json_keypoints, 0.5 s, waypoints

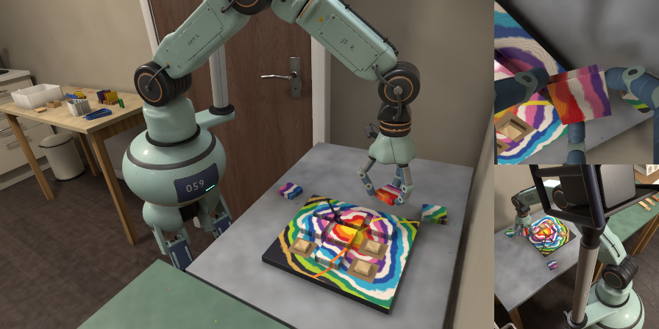R 516 265 76, 1 1 -100, 80 61 1, 56, tips 0 -36 147, 31 18 147, -32 18 146. Base. Camera 856 -335 525, -74 48 -48, 59 80 -11
{"arm": {"points": [515.5, 264.2, 195.8, 486.0, 241.9, 75.4, 546.7, 288.2, 76.2], "thumb": [0.0, -36.2, 146.6], "index": [30.9, 18.2, 147.0], "middle": [-31.8, 18.0, 146.3]}, "base": [0.0, 0.0, 0.000]}

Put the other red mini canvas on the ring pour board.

{"arm": {"points": [547.8, 179.9, 195.1, 518.2, 182.2, 74.8, 579.9, 178.4, 75.4], "thumb": [0.0, -34.7, 146.7], "index": [27.9, 15.2, 146.0], "middle": [-29.0, 16.8, 145.7]}, "base": [-0.1, -0.2, 0.000]}
